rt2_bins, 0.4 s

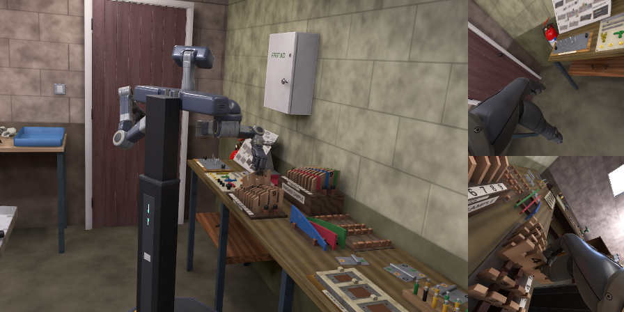R 375 -179 162, -32 -2 -95, -48 -86 18, 1, tips 15 39 124, 23 54 125, 6 54 125, -10 43 56, -22 41 51. L 221 611 288, -1 0 -100, -97 -26 1, 96, tips 15 12 123, 21 -106 124, 4 -106 125, -13 -107 122, -28 -104 102. Base. Camera -1326 -1453 710, 74 63 -22, 66 -75 7

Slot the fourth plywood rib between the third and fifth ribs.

0 127 131 99 128 127 127 255 128 128 128 128 128 128 128 128 128 128 128 128 128 128 128 128 128 128 128 128 128 0 128 128 128 128 128 128 128 128 128 128 128 128 128 128 128 128 128 128
